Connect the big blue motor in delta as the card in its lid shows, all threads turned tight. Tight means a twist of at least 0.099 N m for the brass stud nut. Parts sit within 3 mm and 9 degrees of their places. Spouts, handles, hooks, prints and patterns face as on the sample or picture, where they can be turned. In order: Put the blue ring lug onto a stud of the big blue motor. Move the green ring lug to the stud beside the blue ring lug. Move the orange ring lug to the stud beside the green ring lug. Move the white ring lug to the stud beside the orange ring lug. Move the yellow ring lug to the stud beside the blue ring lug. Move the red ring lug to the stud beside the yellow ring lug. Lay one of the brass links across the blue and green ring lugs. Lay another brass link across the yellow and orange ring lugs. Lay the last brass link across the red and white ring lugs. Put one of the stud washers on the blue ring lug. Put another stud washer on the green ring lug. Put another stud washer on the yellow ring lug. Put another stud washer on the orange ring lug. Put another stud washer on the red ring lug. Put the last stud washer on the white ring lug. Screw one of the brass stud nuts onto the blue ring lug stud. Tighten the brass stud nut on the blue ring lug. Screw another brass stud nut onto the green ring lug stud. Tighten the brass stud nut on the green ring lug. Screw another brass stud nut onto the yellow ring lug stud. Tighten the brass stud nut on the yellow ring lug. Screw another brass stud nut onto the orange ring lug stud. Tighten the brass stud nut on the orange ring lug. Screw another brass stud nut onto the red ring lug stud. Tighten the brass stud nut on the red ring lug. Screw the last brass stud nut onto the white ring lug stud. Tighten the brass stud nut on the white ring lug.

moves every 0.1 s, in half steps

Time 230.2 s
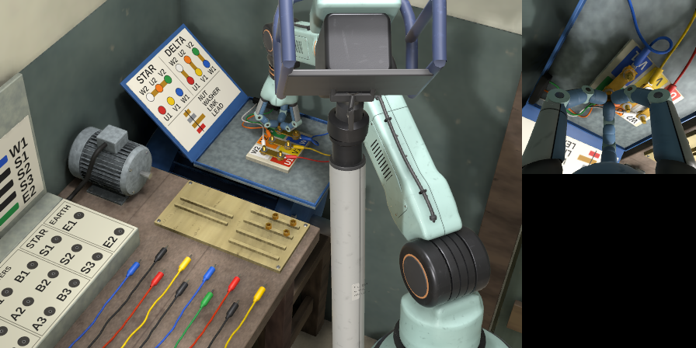C543 R520830648500600500473500404008t500488632i511506632m490505632e553738573

R503506500500504500500
R503504500500526500500
R503500500500554500500
R503500500500580500500
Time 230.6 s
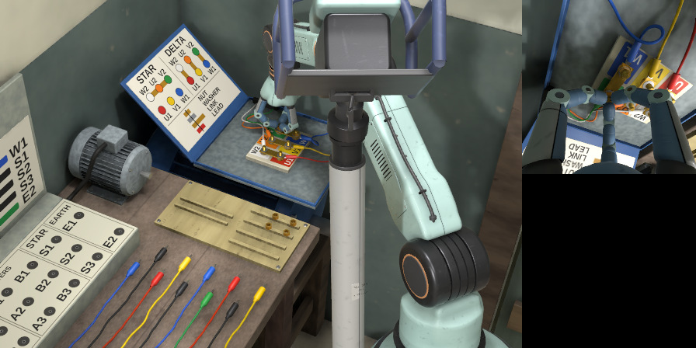C543 R520831648500600500448500415008t500488632i510506632m490506632e553738573

R501502499499598501500
R501502499499608501500
R501502499500608500500
R501502499500608500500
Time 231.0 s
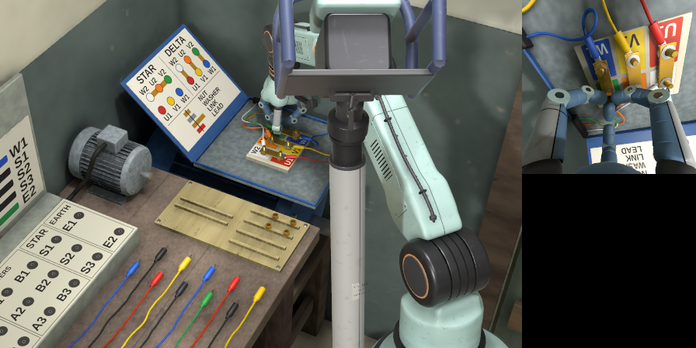C543 R520831648500600500402500478008t500488632i510506632m490506632e553738573

R501502499499610501500
R501502499499608501500
R501502499499608501500
R501502499499608501500
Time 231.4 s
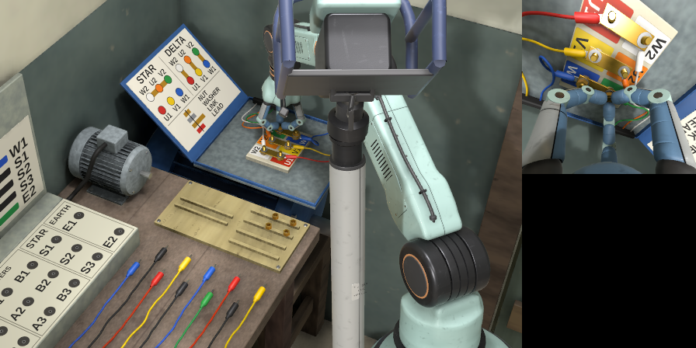C543 R520831648500600500417500556008t500488632i510506632m490506632e553738573

R501502499500606500500
R500502500500608500500
R500502500499610501500
R500502500499608501500
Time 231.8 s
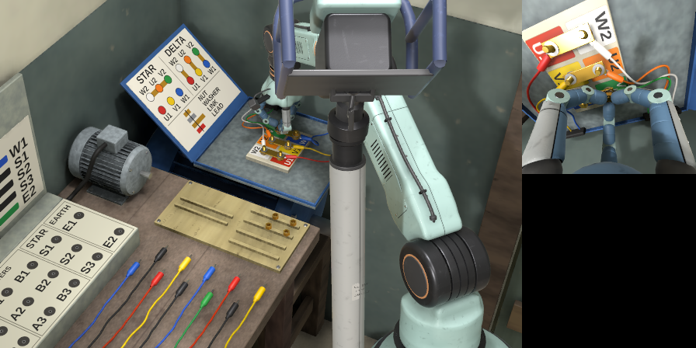C543 R520831648500600500485500599008t500488632i510506632m490506632e553738573

R500502500499606501500
R500502500500606500500
R500502500500606500500
R500502500499606501500
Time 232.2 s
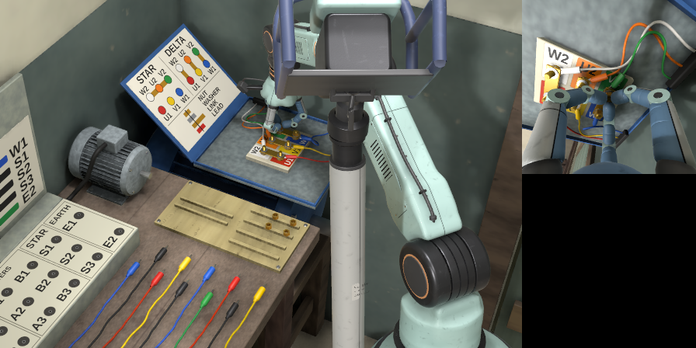C543 R520831648500600500561500579008t500488632i510506632m490506632e553738573

R500502500499608501500
R500502500500608500500
R500502500500608500500
R500502500500608500500
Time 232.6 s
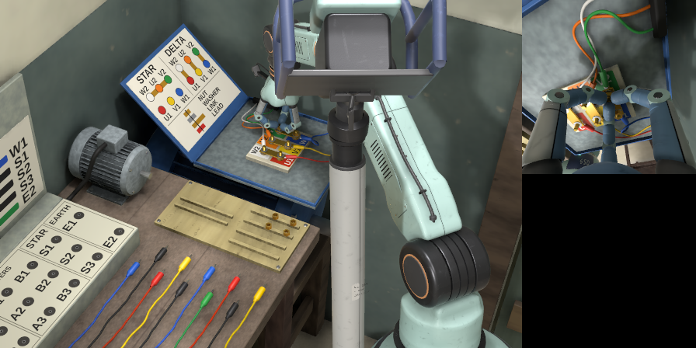C543 R520831648500600500600500509008t500488632i510506632m490506632e553738574

R500502500500606500500
R500502500500606500500
R500502500501604501500
R501502501501588501500
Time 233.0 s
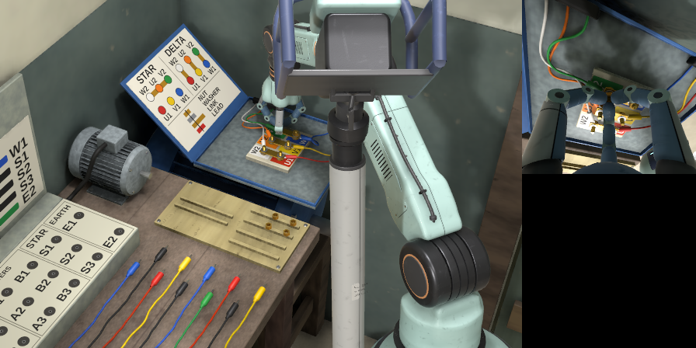C543 R520831648500600500577500436008t500488632i510506632m490506632e553738573

R501502501499566501500
R501502501499538501500
R500502500500514500500
hold
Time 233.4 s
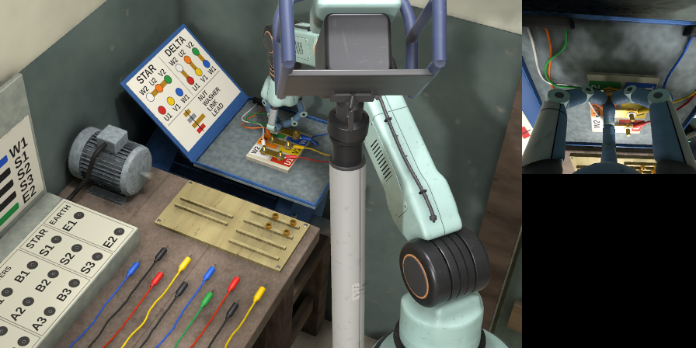C543 R520831648500600500559500419008t500488632i510506632m490506632e553738573

hold
R501502501500494500500t500504498i495497497m504497498
R501502501500488500500t500501499i498499499m502499499
R501502501500468500500t500499500i501500500m499501500
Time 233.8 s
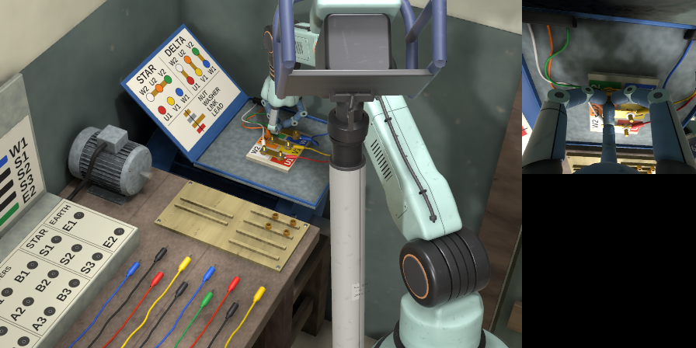C543 R520831648500600500564500423008t500488632i510506632m490506632e553738573

R500502500500444500500t500497500i503502500m497502500
R500500500500420500500t500497500
R500500500501404499500
R500500500501398499500
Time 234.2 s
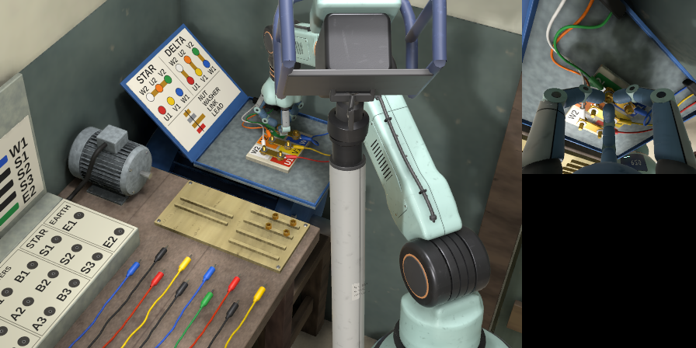C543 R520831648500600500597500476014t500485632i513508632m487507632e553738573

R500500500500398500500m499501500
R500500500500398500500
R500500500501398499500
R500498500501396499500
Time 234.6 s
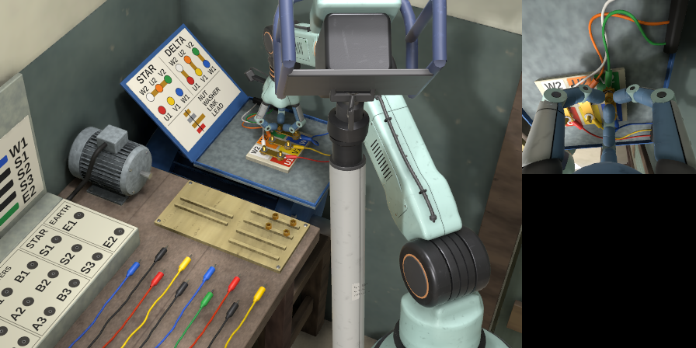C543 R520831648500600500586500551015t500485632i513508632m486508632e553738573

R500498500500396500500t500499501
R501500501500396500500
R501502501500398500500
R500500500501396499500
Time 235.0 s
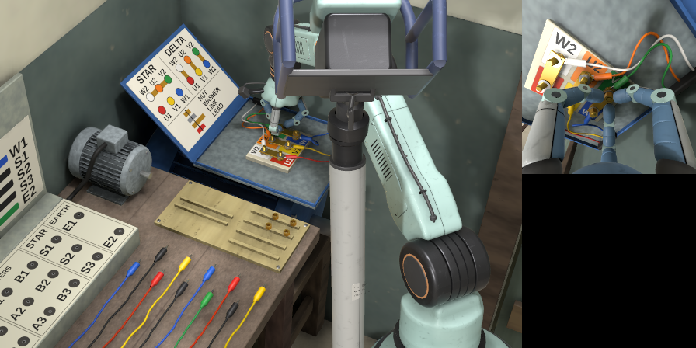C543 R521831648500600500523500597016t500484633i513508632m486508632e553738573

R499500499501396499500
R499500499500398500500
R500500500499398499500
R501500501501398499500
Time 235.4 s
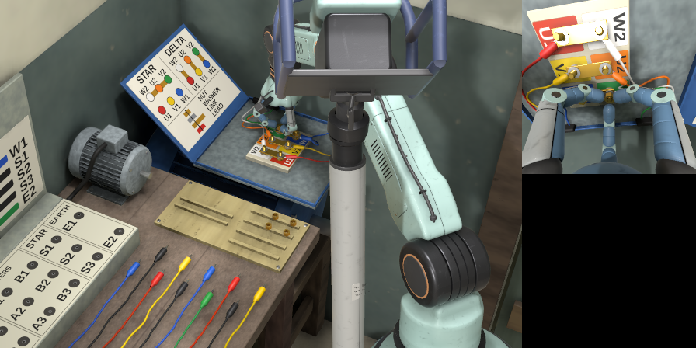C543 R520831648500600500447500585016t500484633i513508632m486508632e553738573

R500500500501396499500
R500500500500398500500
R500500500500398500500
R500500500501398499500
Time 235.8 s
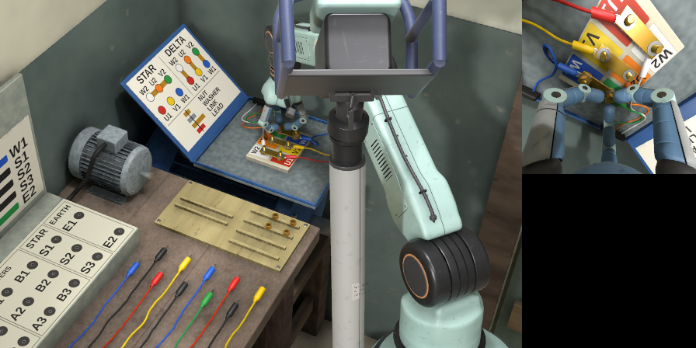C543 R521831648500600500403500523016t500484633i513508632m486508632e553738573

R500500500501396499500
R500500500501396499500
R500500500501398499500
R500500500500398500500
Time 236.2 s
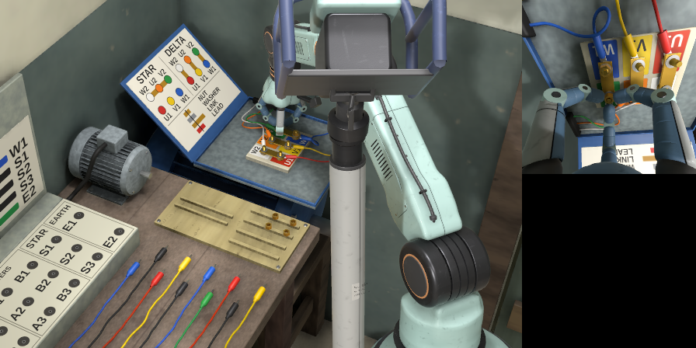C543 R520831648500600500415500447016t500484633i513508632m486508632e553738573

R500500500499398499500
R500500500501414499500
R500500500501434499500
R500500500500462500500
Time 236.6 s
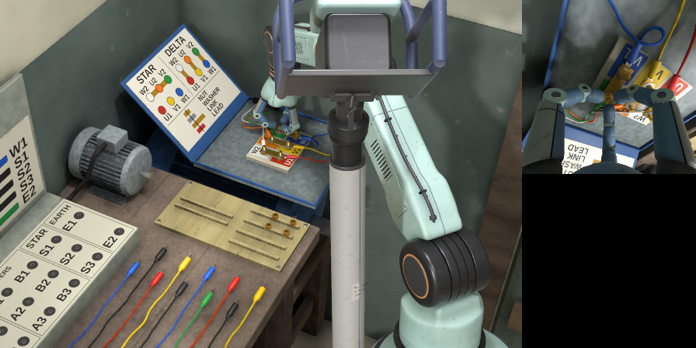C543 R521831648500600500458500409016t500484633i513508632m486508632e553738573

hold
R500500500
hold
Rt500505500i496498500m504498500
hold
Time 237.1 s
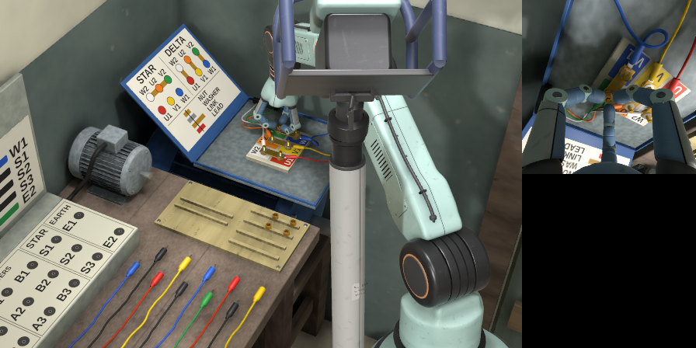C543 R520831648500600500460500408011t500487633i512507632m488507632e553738573

R500500500500502500500t500505500i496498500m504497500
R500500500500506500500t500500499i496497500m502499500
R500500500500512500500t500501499i499499499m502499499
R500502500500532500500t500503497i496498496m504497496
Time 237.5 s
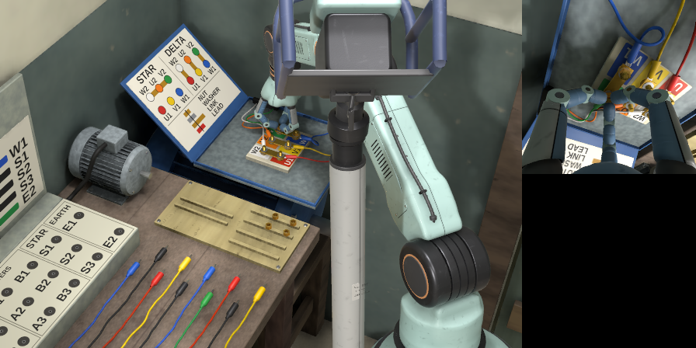C543 R520831648500600500453500412008t500488633i510506633m489507633e553738573

R500502500500554500500t500504498m505497496
R500502500500576500500
R500500500499594501500i495497497m506496496
R500500500499602501500t500504498i494496496m507496495
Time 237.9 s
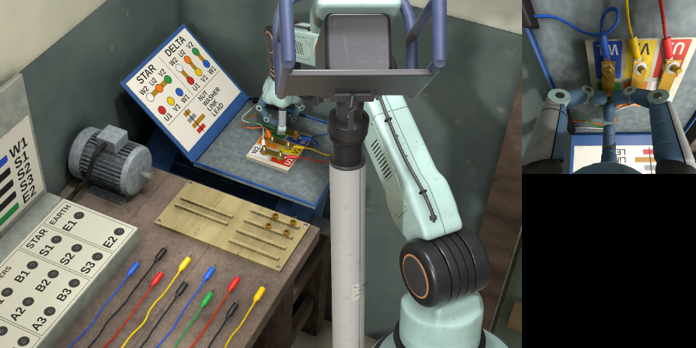C543 R520831648500600500411500455008t500489632i509506632m489506633e553738573

R500502500500604500500m507495495
R500502500500604500500t500504497
R501500501499602501500
R501500501499604501500
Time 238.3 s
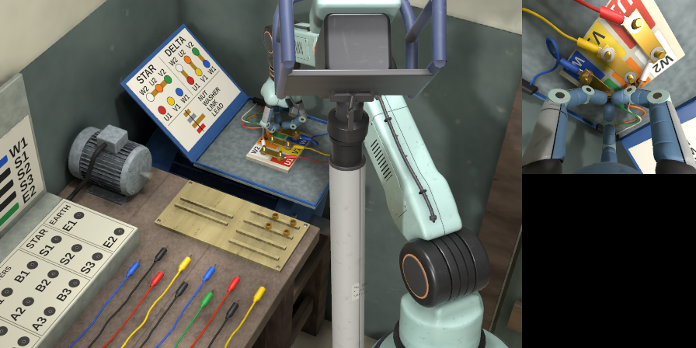C543 R520831648500600500405500533008t500489632i510506632m489506632e553738573

R501500501500604500500
R501500501500602500500
R501500501499602501500
R501500501499602501500
